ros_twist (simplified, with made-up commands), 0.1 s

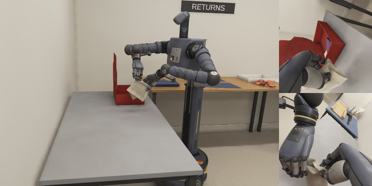R 514 119 240, 0 0 -100, 29 96 0, 3, tips 12 33 125, 21 50 126, 2 51 127, -13 47 122, -28 49 109. L 463 138 160, 56 -20 -80, 34 94 0, 12, tips 19 -43 122, 20 -85 128, 4 -56 128, -13 -69 122, -28 -72 110. Base. Camera 1369 1626 586, -48 -84 -25, -87 49 3

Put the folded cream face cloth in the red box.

right_twist: {linear: {x: 0.000, y: 0.000, z: 0.000}, angular: {x: 0.00, y: 0.01, z: -0.04}}
right_gripper: {position: 0.000}
right_thumb: {thumb_x: 0.000, thumb_y: 0.000, thumb_z: 0.000}
right_index: {index_x: 0.000, index_y: 0.000, index_z: 0.000}
right_middle: {middle_x: 0.000, middle_y: 0.000, middle_z: 0.000}
right_ring: {ring_x: 0.000, ring_y: 0.000, ring_z: 0.000}
right_little: {little_x: 0.000, little_y: 0.000, little_z: 0.000}
left_twist: {linear: {x: -0.059, y: 0.019, z: 0.052}, angular: {x: 0.19, y: 0.55, z: 0.00}}
left_gripper: {position: 0.000}
left_thumb: {thumb_x: 0.000, thumb_y: 0.000, thumb_z: 0.000}
left_index: {index_x: 0.000, index_y: 0.000, index_z: 0.000}
left_middle: {middle_x: 0.000, middle_y: 0.000, middle_z: 0.000}
left_ring: {ring_x: 0.000, ring_y: 0.000, ring_z: 0.000}
left_little: {little_x: 0.000, little_y: 0.000, little_z: 0.000}
cmd_vel: {linear: {x: 0.000, y: 0.000}, angular: {z: 0.00}}
